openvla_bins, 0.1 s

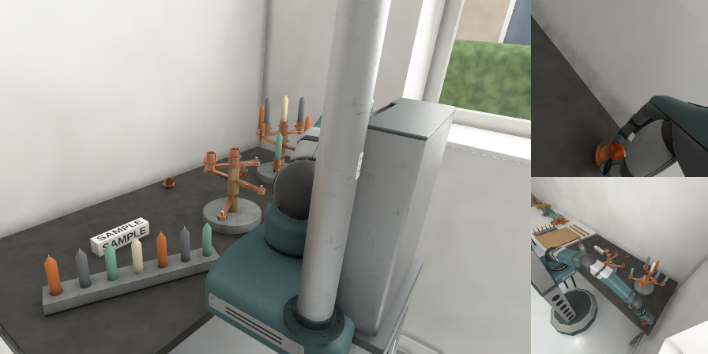R 359 -4 1431, -7 92 40, 41 -34 85, 12, tips 15 27 125, 15 65 126, 7 43 70. Base. Camera 1342, 7 -91 -40

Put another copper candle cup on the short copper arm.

128 128 128 128 128 128 0 128 128 128 129 127 127 128 128 127 128 128 128
